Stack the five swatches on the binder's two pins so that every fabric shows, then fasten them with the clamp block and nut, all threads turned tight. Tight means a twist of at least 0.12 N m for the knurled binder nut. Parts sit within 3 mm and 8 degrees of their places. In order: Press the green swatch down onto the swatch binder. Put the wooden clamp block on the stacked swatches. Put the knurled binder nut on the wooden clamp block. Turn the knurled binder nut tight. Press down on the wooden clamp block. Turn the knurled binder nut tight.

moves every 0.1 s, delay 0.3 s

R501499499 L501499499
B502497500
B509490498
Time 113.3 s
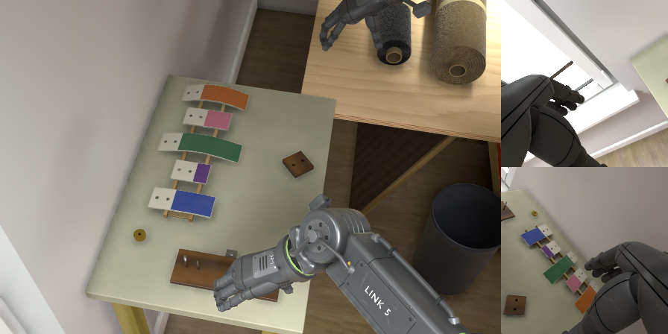C553 R555693469500600500400500498081t513490603i518589604m503590605r489590602l476588586e648671485 L509708351500600500600500502081t513510603i518411604m503410605r489410602l476412586e577660289

B518479497
B527469495
B533460494
B538454493
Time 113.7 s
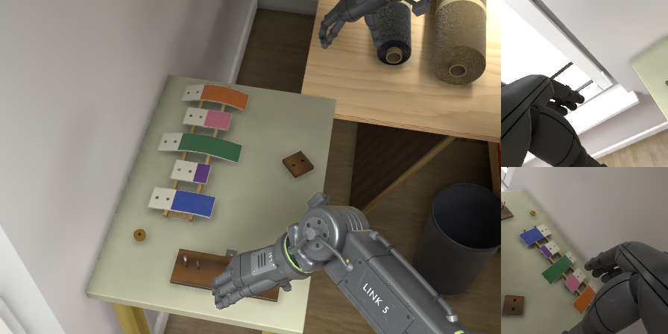C553 R554692471500600500400500498081t513490603i518589604m503590605r489590602l476588586e647671487 L508708353500600500600500502081t513510603i518411604m503410605r489410602l476412586e576660291

B542450493
B543449492
B542450492
B538454493
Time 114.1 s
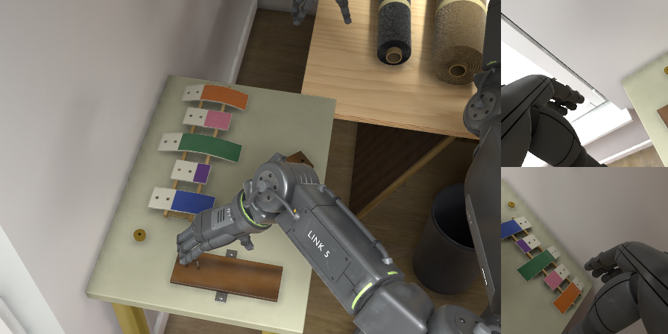C553 R541693490500600500400500500081t513490603i518589604m503590605r489590602l476588586e636671502 L492708373500600500600500500081t513510603i518411604m503410605r489410602l476412586e561660307

B533460494
B526469495
B519479497
B510489499
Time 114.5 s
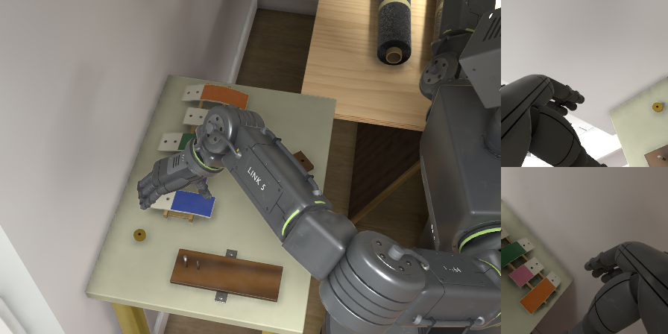C553 R526693513501600499400501502081t513490603i518589604m503590605r489590602l476588586e622671522 L475708396501600500600499498081t513510603i518411604m503410605r489410602l476412586e543660329

hold
hold
hold
hold
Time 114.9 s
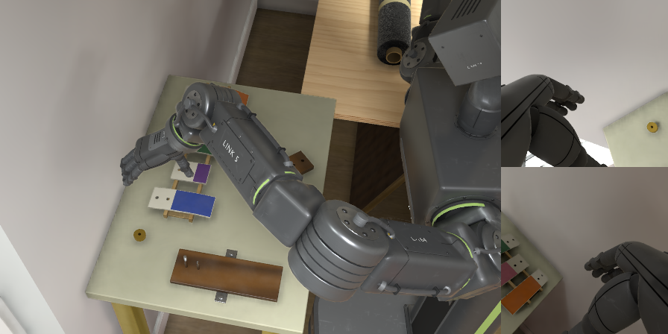C553 R521693521500600499400500503081t513490603i518589604m503590605r489590602l476588586e615671532 L469708405500600500600500497081t513510603i518411604m503410605r489410602l476412586e534660339

hold
hold
hold
hold
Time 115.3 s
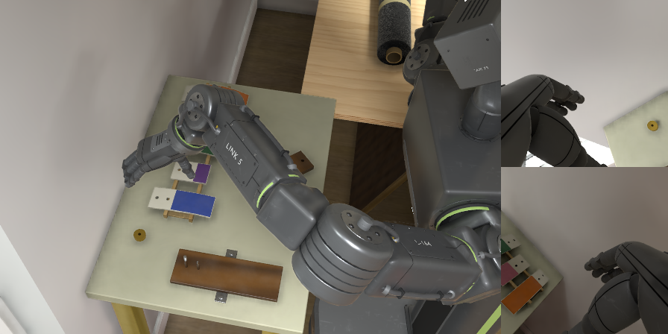C553 R521692520500600500400500503081t513490603i518589604m503590605r489590602l476588586e615671532 L470708405500600500600500497081t513510603i518411604m503410605r489410602l476412586e534660339

hold
Rr500497501
Ri501500500m501500500r500480500l501490505
Ri502500500r501451484l504464503
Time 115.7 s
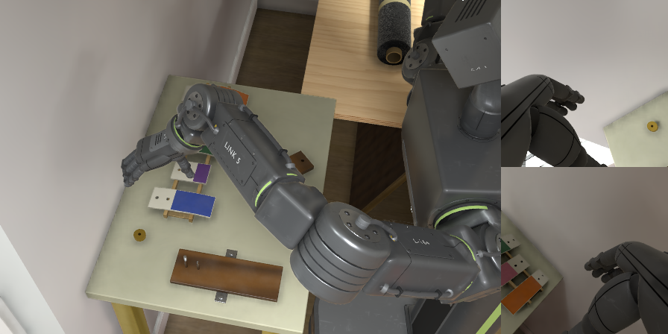C553 R521692520500600500400500503081t513490603i518589604m503590605r489590602l476588586e615671532 L469708405500600500600500497081t513510603i518411604m503410605r489410602l476412586e534660339

Rm502500500r502449462l506447484
Rr502466457l505457462
Rr501490468l502480462
hold
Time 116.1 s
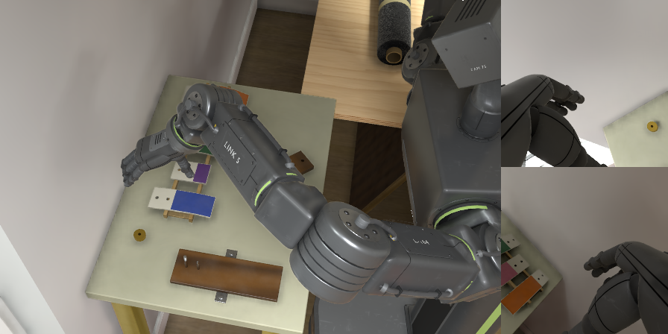C553 R521693521500600500400500503081t513490603i519589604m504590605r490554597l479565592e615671532 L469708405500600500600500497081t513510603i518411604m503410605r489410602l476412586e534660340

Rr500500496
R501501498500499500500t500503501i500493501m500496500r500500498l500500497 L501501498500501500500
R500506496500497500500t500509501i500492501m500491500 L500506495500505500500
R499514492500494500500t500509501m500495500 L499512490501509500500
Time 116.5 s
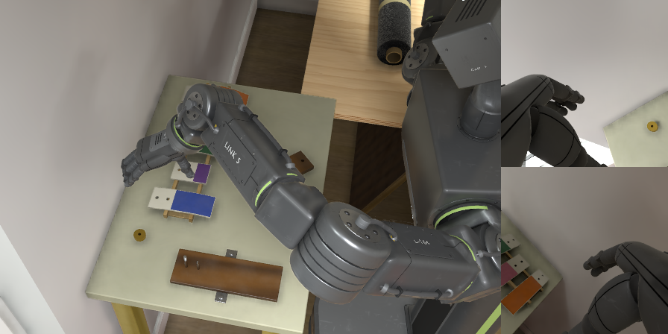C553 R521692520500600500400500503081t513489603i520589604m505590605r491534557l482533552e615671532 L469708405500600500600500497081t513510603i518411604m503410605r489410602l476412586e534660339

R497527486500488500500t500504500i500496500m500495500l501500500 L498519484501515501500
R495539481500483500500t500501500i500499500m500499500 L497525479501520501500
R493547477500479500500t500514501i500492501m500491500r500500499l501500499 L497529476501523501500
R491551475500477500500t500502500i501500500m500498500r501500500l500501500 L496531475501524501500
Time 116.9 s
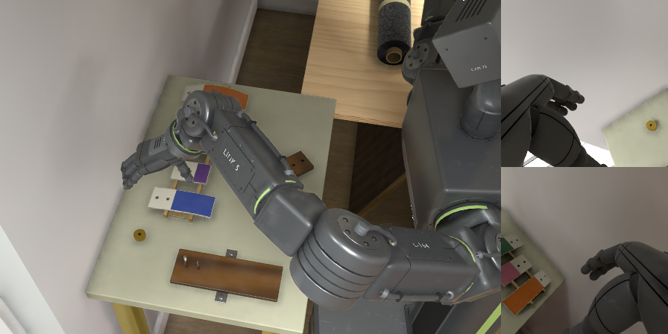C553 R521695519500600500400500499072t513498605i520581605m505583605r491534555l482532550e614672533 L469710403500600500600500491081t513510603i518411604m503410605r489410602l476412586e534661338

R489551473500476500500t500499500i500501500 L496531476501525501500
R487551473500476500500t500494499m500502500r500500501 L496531476502525501500e502529471
R484549473500476501500 L496530476502524501500
R483548473500476501500l500499500 L496530475502524501500
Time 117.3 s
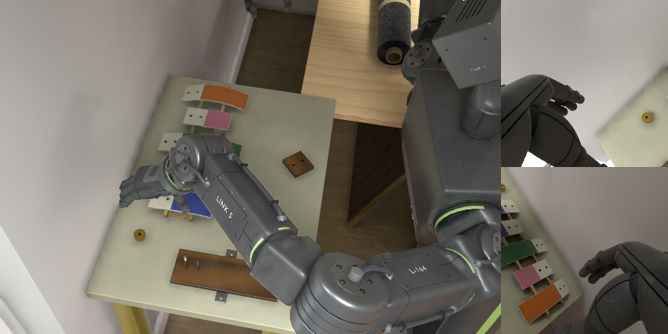C553 R518710513501600500403501476061t513504605i520577606m505578605r492534555l482533550e612680537 L468720396499600501594501467081t513510603i518411604m503410605r489410602l476412586e534669327

R481547472500476501500 L496530475501524501500
R479545473500476500500 L496531475501524501500
R476543472500476500500 L496531476501524501500
R474542473500476500500 L496531476501524502500
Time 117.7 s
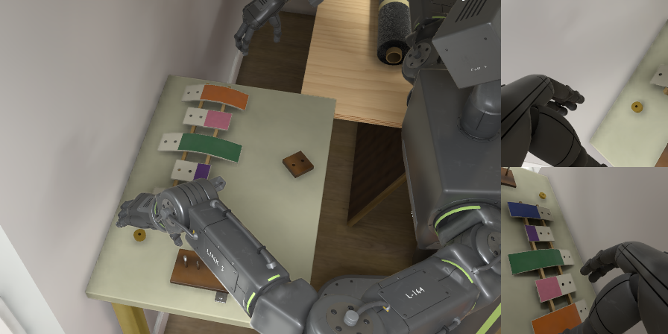C553 R513726504500600500413500451068t513499604i520580606m505579605r492534556l482533550e603689540 L466730389499600503582502442081t513510603i518411604m503410605r489410602l476412586e534678318

R472540473500476500500 L496530476501525502500
R471539473500476500500 L497530475502525502500
R469536472500476501500e449547479 L497530476502525501500
R467535471500476501500e450533477 L496531476501525501500
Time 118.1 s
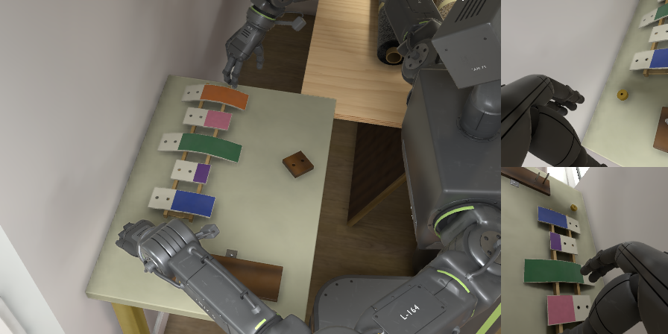C553 R505740496501600500429500430068t513499604i520580606m505579605r492534556l482532550e589706542 L464740382499600504563504423081t513510603i518411604m503410605r489410602l476412586e535689313

R465533471501476501500e449521475 L496531476501525501500
R463532472501476501500e448513473 L496529478501524501500
R462530473501477501500e447507470 L497525481501520501500
R464526476500479501500e451502470 L498519486501515501500
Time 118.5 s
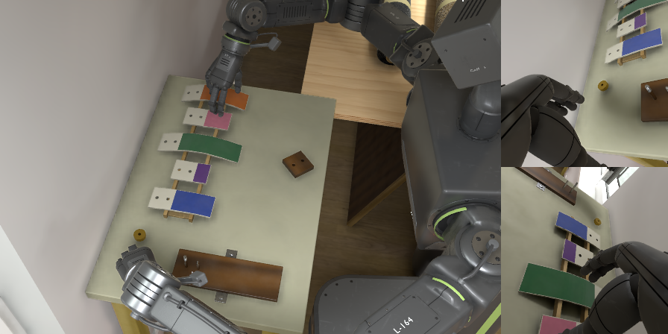C553 R494753487501600499450500413068t513499604i520580606m505579605r492534556l482532550e573723536 L463750374499600506540506408081t513510603i518411604m503410605r489410602l476412586e534700311

R471519481500483501500e461497475 L500511491500509501500
R481512487500488501500e472494482
R490505493
hold
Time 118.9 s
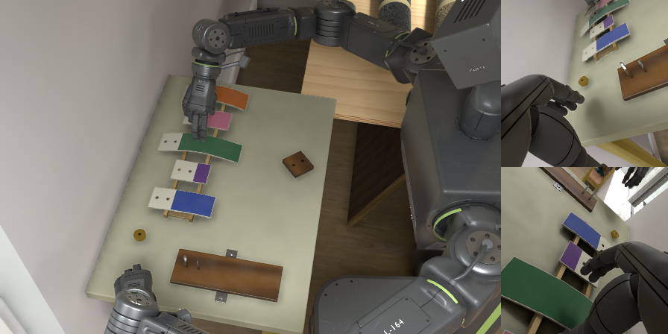C553 R482763478501600500474500403068t513499604i520580606m505579605r492534556l482532550e557726527 L462758368500600508519507402081t513510603i518411604m503410605r489410602l476412586e532707314

R499500499
hold
hold
hold
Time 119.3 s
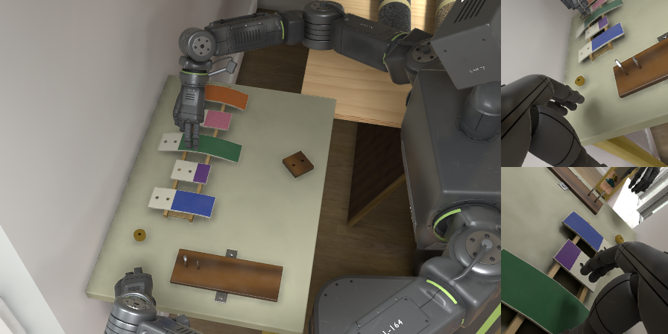C553 R478765476500600500482500402068t513499604i520580606m505579605r492534556l482532550e550725522 L462758367500600507517507402081t513510603i518411604m503410605r489410602l476412586e532708314

hold
R502499500
R503498500 L502499499
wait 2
L502499500
hold
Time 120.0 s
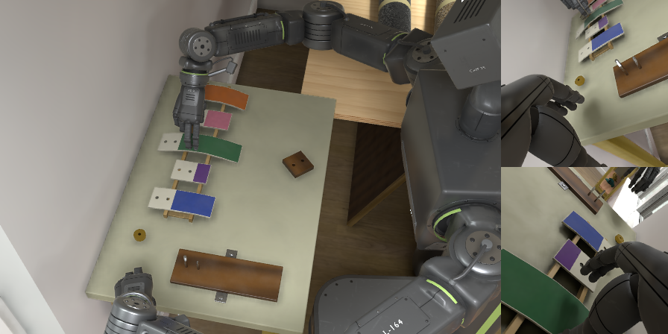C553 R478765476500600500482500402068t513499604i520580606m505579605r492534556l482532550e550725522 L462758367500600507517507402081t513510603i518411604m503410605r489410602l476412586e532708314

hold
R502505500 L501499500
R503511499e500500500
R504518499e502500501
R505521499e502501501
R504520499
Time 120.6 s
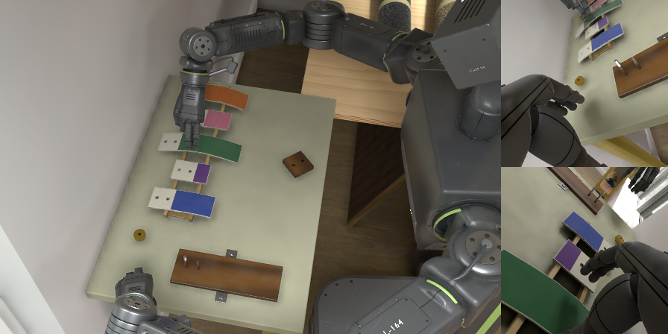C553 R478765476500600500482500402068t513499604i520580606m505579605r492534556l482532550e550725522 L462758367500600507517507402081t513510603i518411604m503410605r489410602l476412586e532708314

R503517499
hold
hold
R501501500
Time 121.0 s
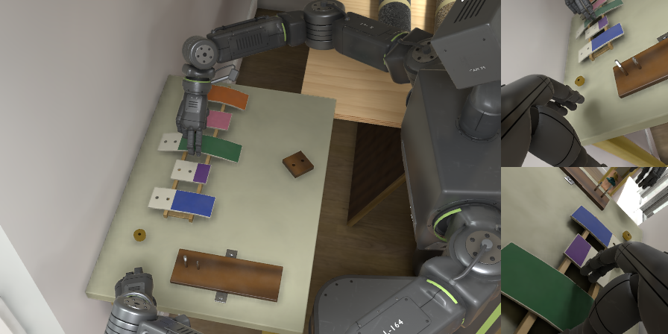C553 R480771476500600500482500402068t513499604i520580606m505579605r492534556l482532550e551725523 L462758367500600507517507402081t513510603i518411604m503410605r489410602l476412586e532708314

Rt500504500i500498500m500497500
Rt500506500i500493500m500495500
Rt500506500i500490500m500495500
Rt500506500i500496500m500495500
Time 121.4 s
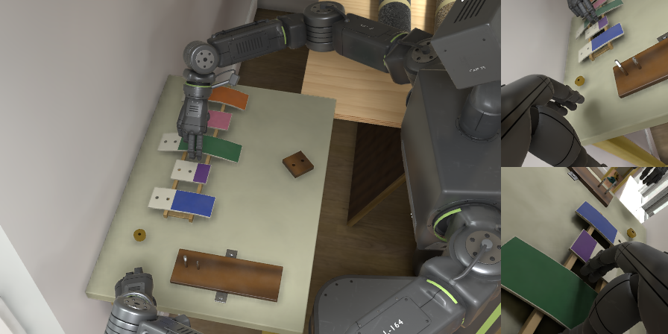C553 R479774475500600500482500402068t513499604i520580606m505579605r492534556l482532550e551726523 L462758367500600507517507402081t513510603i518411604m503410605r489410602l476412586e532708314

Rt500505500i500496500m500495500
Rt500503500i500500499m500499500
Rt500507500i500496500m500498500r500500498l500501499
Rt500508500i500496500m500497500l501500498
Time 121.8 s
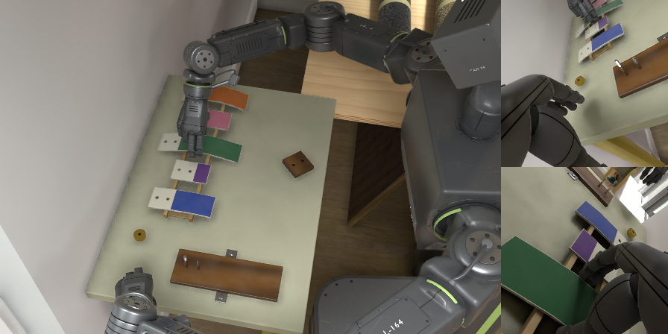C553 R479774475500600500482500402054t513506604i520572606m505573605r492534556l482532550e551726523 L462758367500600507517507402081t513510603i518411604m503410605r489410602l476412586e532708314

Rt500508500i500495500m500496499r500500497
R502495500m500496500l501500498
R502489500501500501500t500501500i500499500r500500498l500500498
R502477500501500503500t500498500i500501500m500499500r500500498
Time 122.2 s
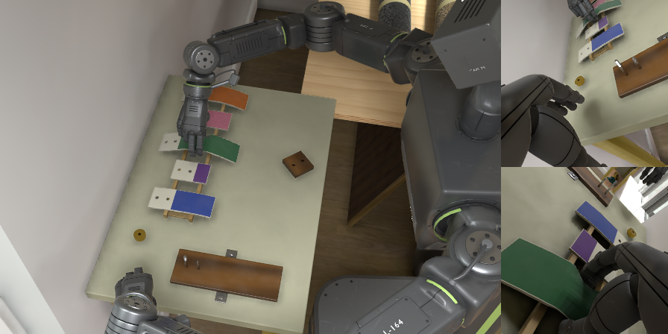C553 R479774475500600500482500402044t513513604i520568605m505570605r492534554l482533549e551726523 L462758367500600507517507402081t513510603i518411604m503410605r489410602l476412586e532708314

R502466498501500504500t500497500r500501498l500501499
R503454491501500506500t500497500i500501500m500501500r500501499
R506449481501500508500i500501500r500501501l500500501
R510459463501500509500t500498500m500501500
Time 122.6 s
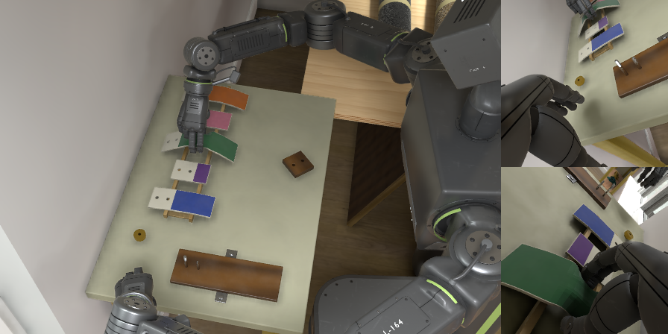C553 R480770476498600501482500402040t513514604i520567605m505567605r492533552l482533547e552725523 L462758367500600507517507402081t513510603i518411604m503410605r489410602l476412586e532708314

R514473448502500509500i500501500r500500502e493492497
R516488436501500509500l500500501
R517495431501500508500
R518498429501500508500r500500501
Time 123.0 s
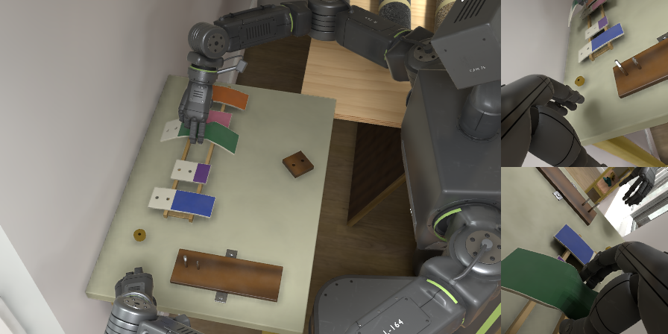C553 R481756469490599502482500402044t513512604i520568605m505568605r492534552l482533547e552721526 L462758367500600507517507402081t513510603i518411604m503410605r489410602l476412586e532708314

R518499429501500508500
R518500428501500508500l501500501
R518500429501500508500
R518499429501499509500t500499500
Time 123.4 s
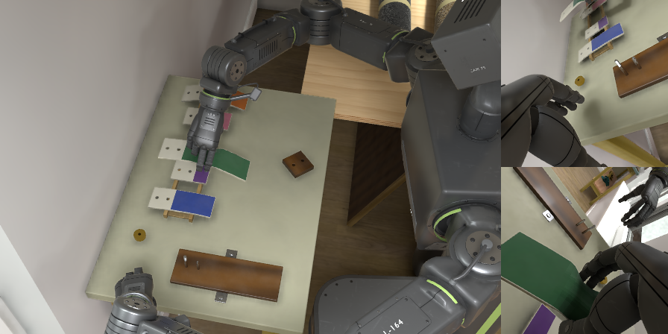C553 R486754447481598505481501402045t513511604i520568605m505569605r492534554l482533548e548721522 L462758367500600507517507402081t513510603i518411604m503410605r489410602l476412586e532708314

R519499429501499509500
R518499429501499509500e470506453
R518500431500500508500
R515504437501500508500
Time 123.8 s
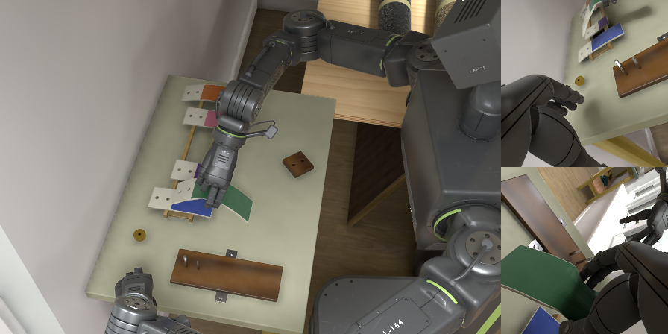C553 R491754424472596506481501402045t513510604i520568605m505569605r492534554l483533549e539724512 L462758367500600507517507402081t513510603i518411604m503410605r489410602l476412586e532708314

R513509445500500508500
R507517460
R503523474
R499523487
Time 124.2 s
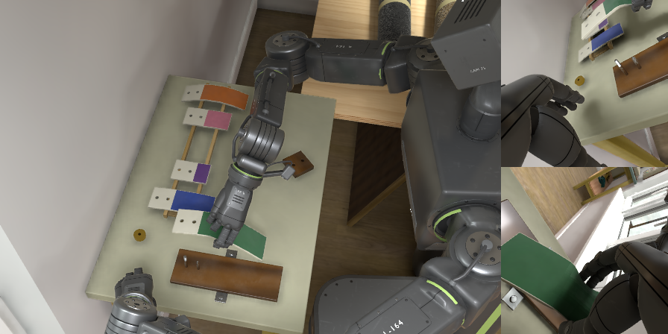C553 R496755402464593508482501402046t513510604i520568605m505569605r492534554l483533549e530726496 L462758367500600507517507402081t513510603i518411604m503410605r489410602l476412586e532708314

R498519495500500501500
R499511499
hold
hold
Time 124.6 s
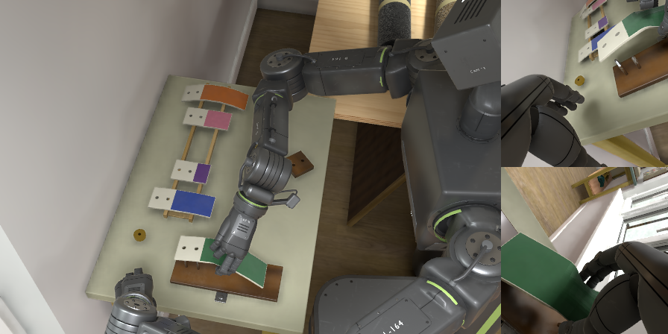C553 R497761393460592507482500402046t513510604i520568605m505569605r492534554l483533549e528730486 L462758367500600507517507402081t513510603i518411604m503410605r489410602l476412586e532708314

hold
R501500501
hold
hold
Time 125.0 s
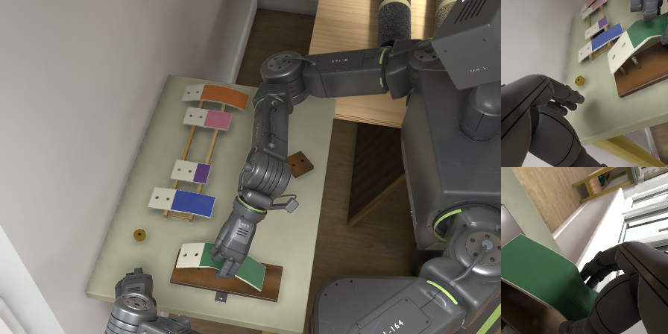C553 R496763393460591508482500402046t513510604i520568605m505569605r492534554l483533549e528732486 L462758367500600507517507402081t513510603i518411604m503410605r489410602l476412586e532708314

hold
R500500502
hold
hold
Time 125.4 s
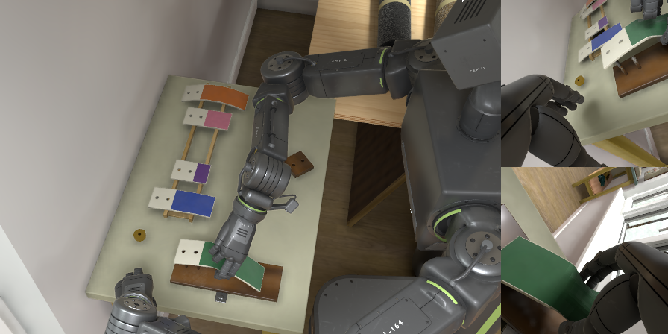C553 R496763393460591508482500402046t513510604i520568605m505569605r492534554l483533549e528732486 L462758367500600507517507402081t513510603i518411604m503410605r489410602l476412586e532708314

R501499501
hold
hold
R502501500
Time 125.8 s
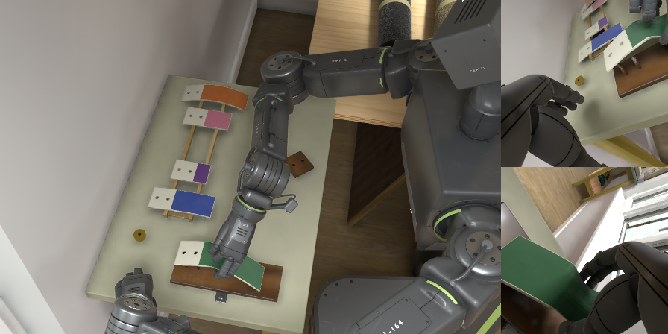C553 R496764393460591508482500402046t513510604i520568605m505569605r492534554l483533549e528732486 L462758367500600507517507402081t513510603i518411604m503410605r489410602l476412586e532708314

R502503499
R503505499500501500500
R502506500
R502506501
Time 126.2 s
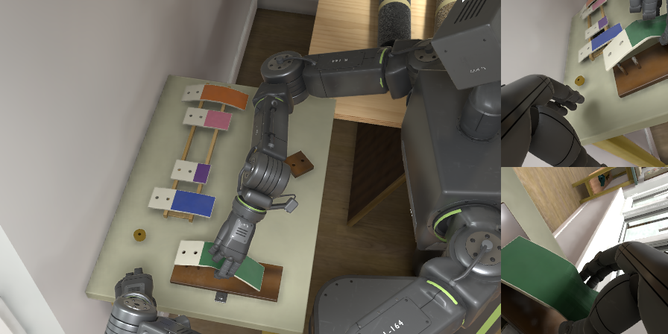C553 R496764393460591508482500402046t513510604i520568605m505569605r492534554l483533549e528732486 L462758367500600507517507402081t513510603i518411604m503410605r489410602l476412586e532708314

R502506501
R502506501
R501506501
R501507501
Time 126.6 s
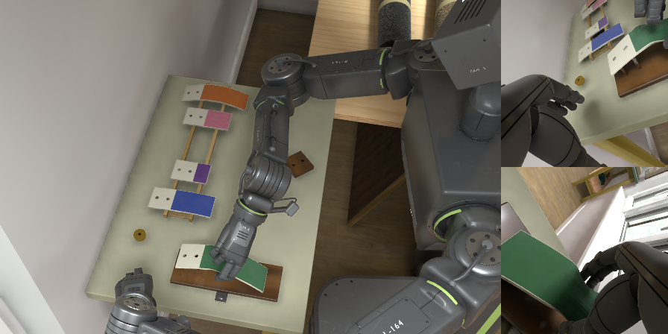C553 R496766393460591508481500402046t513510604i520568605m505569605r492534554l483533549e529733486 L462758367500600507517507402081t513510603i518411604m503410605r489410602l476412586e532708314

R501507500
R502506500
R502505500
hold
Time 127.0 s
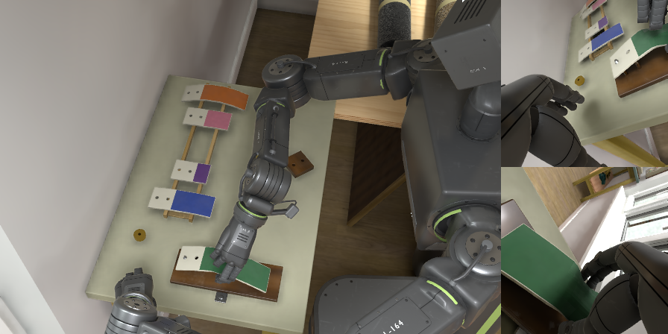C553 R497768393460591508481500402046t513510604i520568605m505569605r492534554l483533549e529734486 L462758367500600507517507402081t513510603i518411604m503410605r489410602l476412586e532708314

R501502501
hold
R501500501
hold
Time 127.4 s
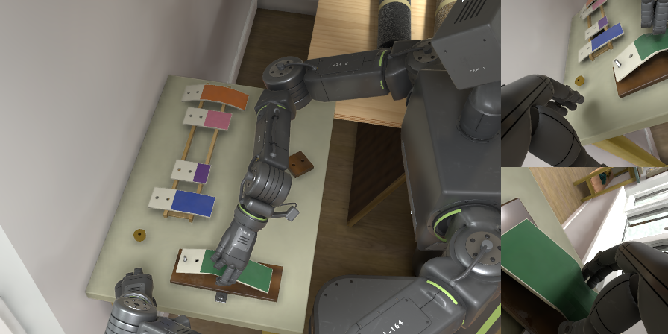C553 R497770393460591508481500402046t513510604i520568605m505569605r492534554l483533549e530735486 L462758367500600507517507402081t513510603i518411604m503410605r489410602l476412586e532708314

hold
R501501501499500496500
R501502501498500491500
R500505501497500485500
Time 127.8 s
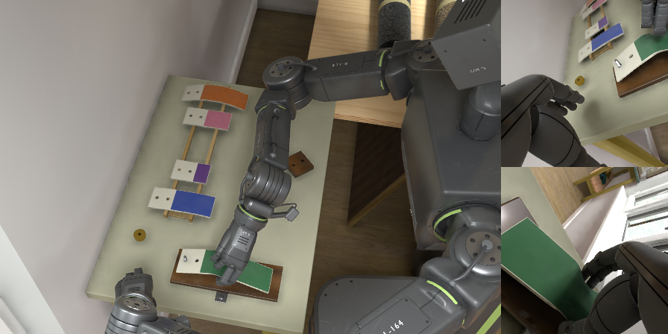C553 R497770393460591508481500402046t513510604i520568605m505569605r492534554l483533549e530735486 L462758367500600507517507402081t513510603i518411604m503410605r489410602l476412586e532708314

R500506501496500481500
R500506501496500479500
R500506501495500479500
R500506501495500480500t500499500i500501500m500501500r500500501l500500501
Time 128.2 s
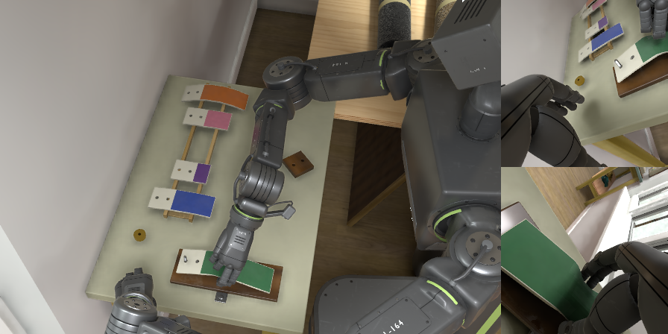C553 R497771393470595506481500402046t513510604i520568605m505569605r492534554l483533549e530735486 L462758367500600507517507402081t513510603i518411604m503410605r489410602l476412586e532708314

R500505501496500483500t500497500i500503500m500503500
R501503501497500489500t500493500i500507500m500507500
R501501501
hold
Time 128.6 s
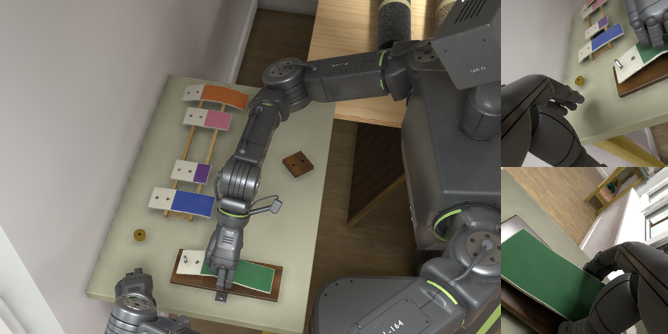C553 R497774393492600502481500402047t513510604i520569605m505569605r492534555l482533549e530736485 L462758367500600507517507402081t513510603i518411604m503410605r489410602l476412586e532708314

Ri500502500m500502500
hold
R501499501t500498500i500502500m500502500
R501493501t500497500i500503500m500503500e497493500
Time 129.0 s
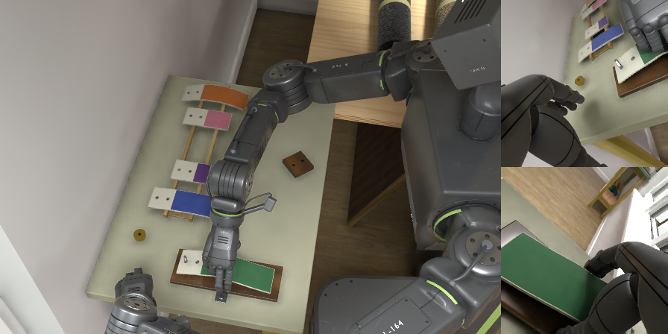C553 R498774393500600500481500402059t513503604i520575605m505575605r492534555l482533550e530736484 L462758367500600507517507402081t513510603i518411604m503410605r489410602l476412586e532708314

R501484502t500497500
R501468505
R500456512
R498459530
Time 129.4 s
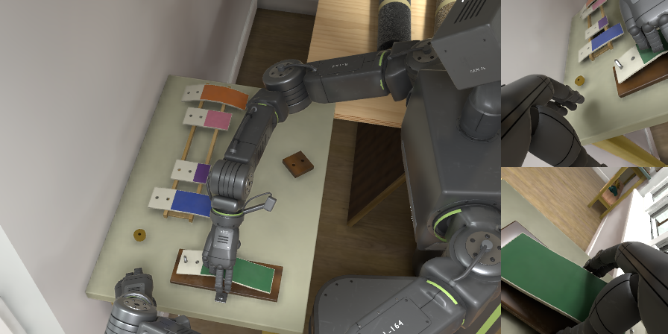C553 R498774393500600500481500402064t513501604i520578605m505578605r492534555l482533550e530736484 L462758367500600507517507402081t513510603i518411604m503410605r489410602l476412586e532708314

R497471549
R496486565
R495495573
R495500576
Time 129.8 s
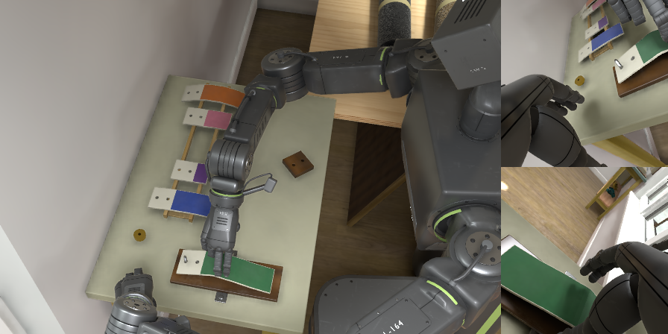C553 R497762398499600500481500402066t513500604i520579605m505579605r492534555l482533550e528730488 L462758367500600507517507402081t513510603i518411604m503410605r489410602l476412586e532707314

R495502576501499499500
R495502576
R495502576e533491542
R495503576e533490538
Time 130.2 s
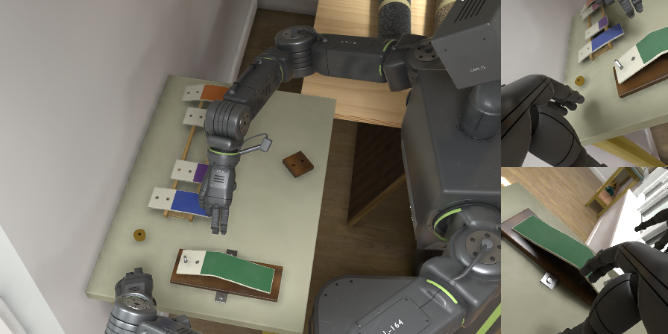C553 R495760420499600499481499402066t513500604i520579605m505579605r492534555l482533550e535728504 L462758367500600507517507402081t513510603i518411604m503410605r489410602l476412586e532708314

R495502576
R495502575
R495502575
R495502575
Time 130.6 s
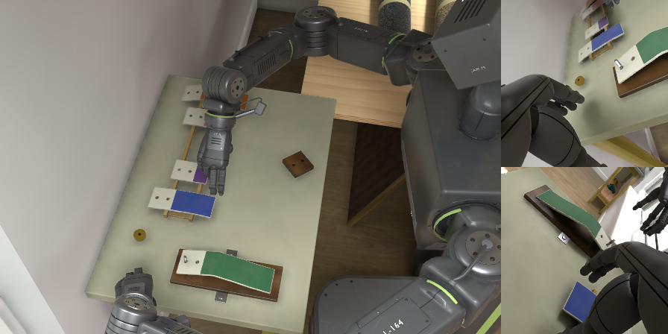C553 R493761445500600500482500402066t513500604i520579605m505579605r492534555l482533550e546726518 L462758367500600507517507402081t513510603i518411604m503410605r489410602l476412586e532708314

R495502575
R495502574e519490514
R495502574e515486512
R495502574e511482510
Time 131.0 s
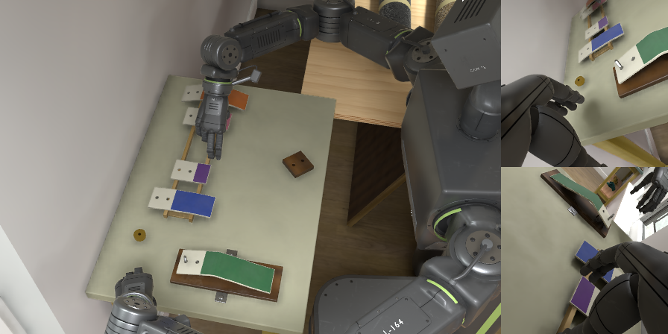C553 R491761469500600500482500402066t513500604i520579605m505579605r492534555l482533550e556723527 L462758367500600507517507402081t513510603i518411604m503410605r489410602l476412586e532708314

R495502574e505481507
R495501571e500480504
R495501565e495483500
R496500552e493486498
